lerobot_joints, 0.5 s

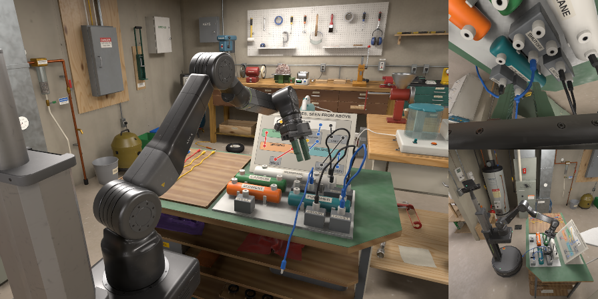R joints 16 55 52 -28 89 111, 603 -321 1051, -36 -39 -85, 83 -55 -10, 27. Torso joints 496. Base. Camera -432 -467 1445, 86 37 -33, 39 -92 -2
{"j1.pos": 15.6, "j2.pos": 54.6, "j3.pos": 52.5, "j4.pos": -28.4, "j5.pos": 88.9, "j6.pos": 111.0, "grip.pos": 24, "t1.pos": 495.8, "forward.pos": 0.0, "left.pos": 0.0, "turn_left.pos": 0.0}

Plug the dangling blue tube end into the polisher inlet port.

{"j1.pos": 19.7, "j2.pos": 35.0, "j3.pos": 65.9, "j4.pos": -17.2, "j5.pos": 83.4, "j6.pos": 72.3, "grip.pos": 24, "t1.pos": 495.7, "forward.pos": 0.0, "left.pos": -0.1, "turn_left.pos": 0.0}
